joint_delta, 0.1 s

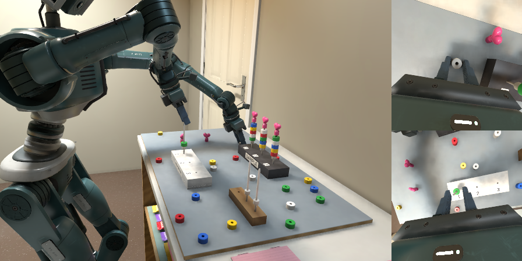R joints 114 3 -112 106 -98 63 93, 416 68 182, 39 10 -92, 22 -97 -1, 28. L joints 89 22 -126 54 -91 44 54, 674 249 30, 41 10 -91, 23 -97 -1, 30. Torso joints 421. Base. Camera 367 -906 460, 8 95 -31, 100 -8 2

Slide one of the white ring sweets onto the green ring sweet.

R525557527501559522423500 L499499500499500500500491 B500500500
